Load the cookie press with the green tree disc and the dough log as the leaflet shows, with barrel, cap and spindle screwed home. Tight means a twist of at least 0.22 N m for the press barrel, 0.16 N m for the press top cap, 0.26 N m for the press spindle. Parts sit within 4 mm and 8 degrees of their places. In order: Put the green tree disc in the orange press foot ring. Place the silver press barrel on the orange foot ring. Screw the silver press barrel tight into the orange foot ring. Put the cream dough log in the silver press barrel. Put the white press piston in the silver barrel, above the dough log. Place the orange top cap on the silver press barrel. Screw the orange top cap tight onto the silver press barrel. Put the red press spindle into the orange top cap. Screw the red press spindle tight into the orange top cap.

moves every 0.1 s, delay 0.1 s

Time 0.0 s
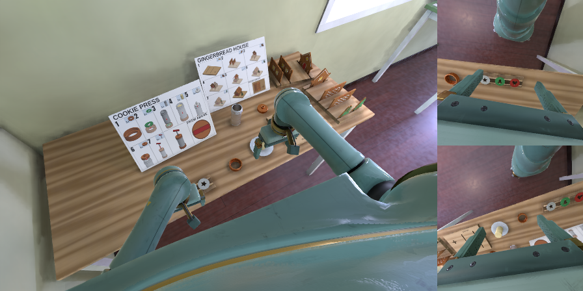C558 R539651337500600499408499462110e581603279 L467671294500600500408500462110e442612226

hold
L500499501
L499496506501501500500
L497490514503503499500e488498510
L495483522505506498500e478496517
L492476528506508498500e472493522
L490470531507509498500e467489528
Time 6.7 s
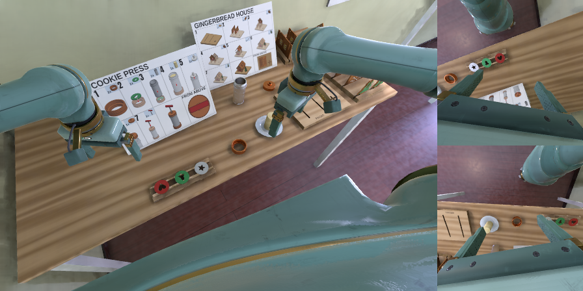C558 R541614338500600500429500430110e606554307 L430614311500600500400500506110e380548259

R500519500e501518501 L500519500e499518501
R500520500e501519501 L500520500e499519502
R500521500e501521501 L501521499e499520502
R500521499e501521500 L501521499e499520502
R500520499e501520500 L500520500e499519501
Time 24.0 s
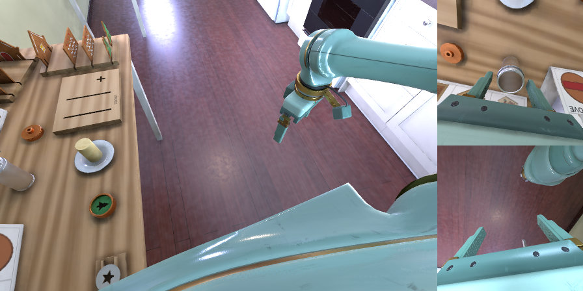C558 R543612332500600500429500430110e609552304 L350620306499600501527501404072e368546238

hold
hold
hold
hold
hold
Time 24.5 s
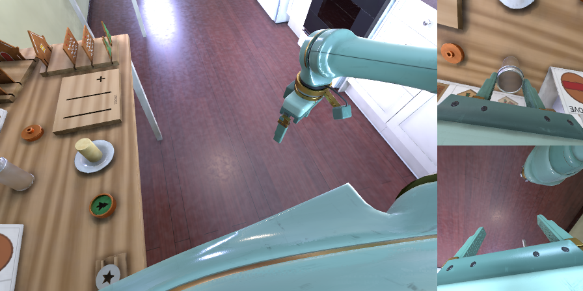C558 R543612332500600500429500430110e609552304 L350620306499600501527501404053e368546238

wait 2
R491499501499493498500 L500485499
R481499502497484496496 L504472498500501500500e495483495
R471500504495476494500 L522474491500505500500
R465500506495471492500 L542483482499508500500
R463499507496468491500 L553491477499510499500
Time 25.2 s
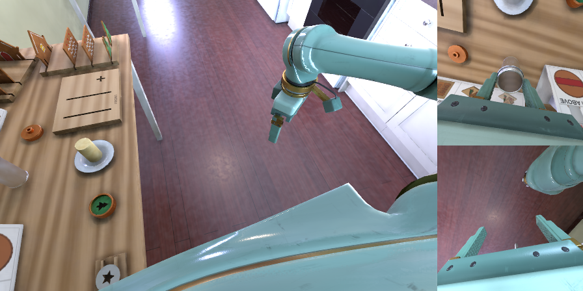C558 R534612334508600496451500413106e595559314 L356611303498600501523501403053e365540231

R462498507497468491495 L556497476499512499500
R462499508499467490500 L557500476499512499500
R462499509500468490497 L556500477499513499500
R461499509501468490500 L557500479499515499500
R461498509502468490500e451490514 L556499483499518499500
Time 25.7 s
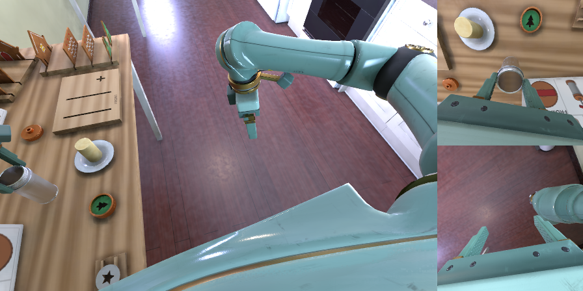C558 R515612338525597501504500400098e573561325 L383609293498600501503501400053e363539224

R461498509504467491500e453487511 L553500490499524499500
R461498510505467491496e457491506 L546500499499528499500
R461500508506467492500e460496502 L532500507499526499500
R461500505507466492500e465501498 L517499511500521500500
R462501500508465493500 L507499508500512500500
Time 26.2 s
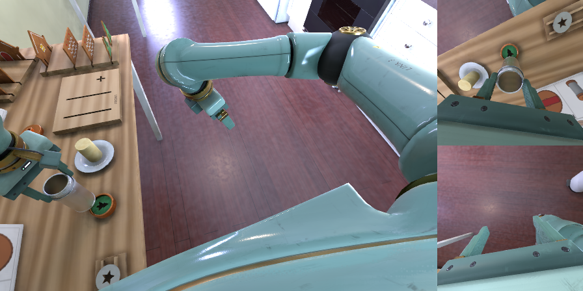C558 R494612343534590526562500421094e547556330 L408609290499600500461499408053e365540233

R463502495509464494497
R465503490510464496507
R466504485511464497500 L500499499501500500500
R467505480511464499500
R469506475511464500500
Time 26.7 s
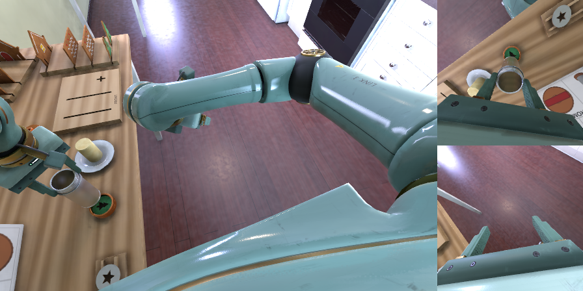C558 R474613339515580558597499477091e536565325 L409609292499600500451500413053e366540236

R472507471511465501500
R474507467511466503503
R475507464510466504500
R476507463509465505496
R476508461508465506500
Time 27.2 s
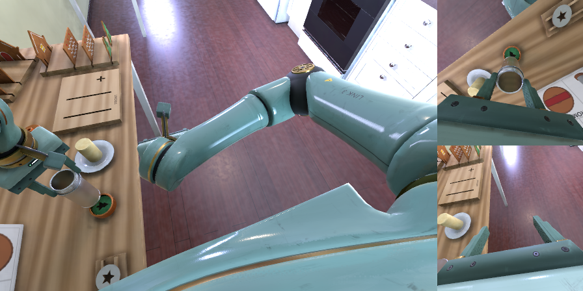C558 R459616324471566569592499540094e536569323 L409609292499600500451500413053e366540235

R476508460507466507500e498486506
R476507459506465508500
R476507458505465509500
R476509458504466509500
R475511459503467509500
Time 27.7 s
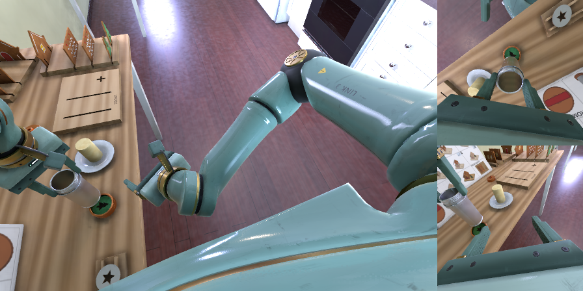C558 R445621303426550544550499586090e534563325 L409610292499600500451500413053e366540235

R471518465501472507500
R467524473500478505500e483514489
R470523485499487503500e487519487
R479518495499494501500e489515489
R490510498e493507494 L501499500
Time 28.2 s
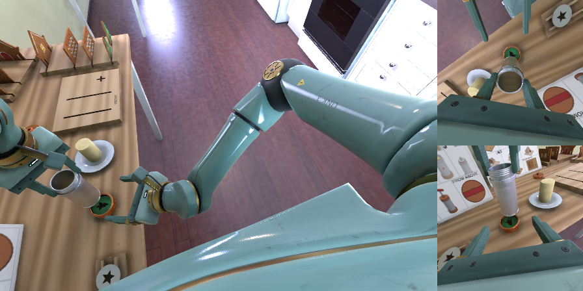C558 R428631288408539508508499600090e524568320 L409610292499600500451500413053e367540235

Re498503498
hold
hold
R500500499
hold
hold
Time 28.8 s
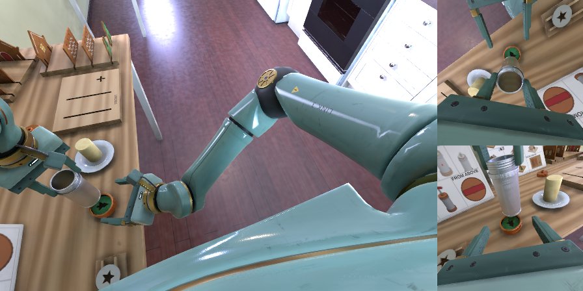C558 R426633287408539507507499600090e523568320 L409609292499600500451500413053e366540236

hold
R494509499500500501494 L506501497501500502500
R487518498500500501490 L512502493502500504500
R482520498 L515502491503500506500
R480518499 L515502491504500506500
R480514500499500500500 L513504493503500505500
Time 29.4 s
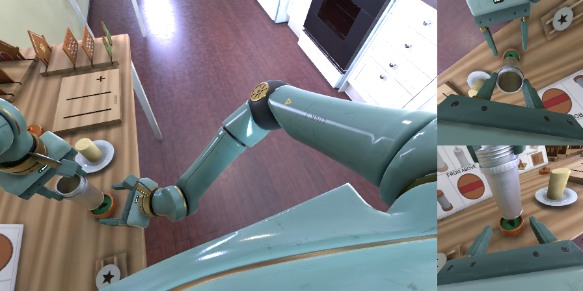C558 R421639287408538507507500600080e520573315 L414610290494600503451500413053e367540238

R482509501 L510506495502500504500
R489504501 L506506497
R497501501 L502505498
L502503498
L502500498
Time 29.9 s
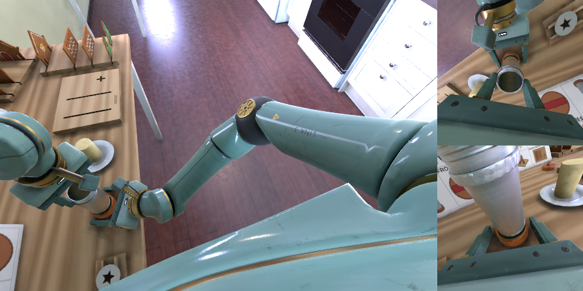C558 R414644287408539506507501600080e515577310 L418614288488599507451500413053e369542241

L502499498
L501500499499500499500
L499501501498500496500
L496501502497500494500
L494501503496500493500
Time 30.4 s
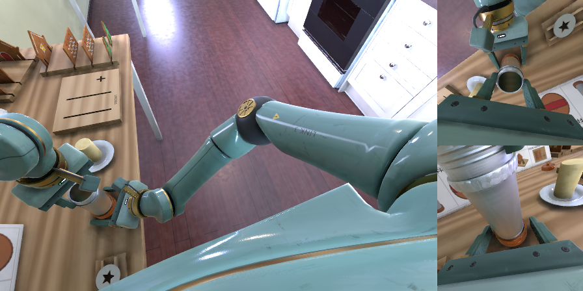C558 R414644287408539506507501600080e515577310 L418614287492600504451500413053e368543239

L494500504496500493500
L496500502
hold
L500499500
L500499500500500500500
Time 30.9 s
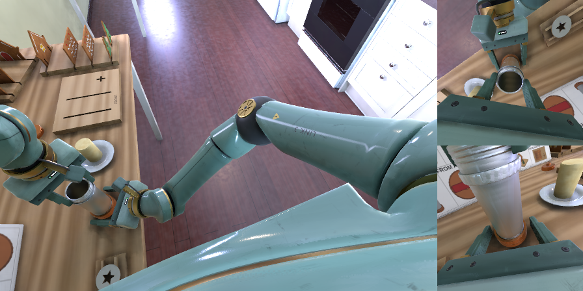C558 R414644287408539506507501600080e515577310 L416615289499600500451500413053e367543237

hold
hold
R499500499
R498500499500500499475
hold
R500499500501500500500 L501499500500502500500
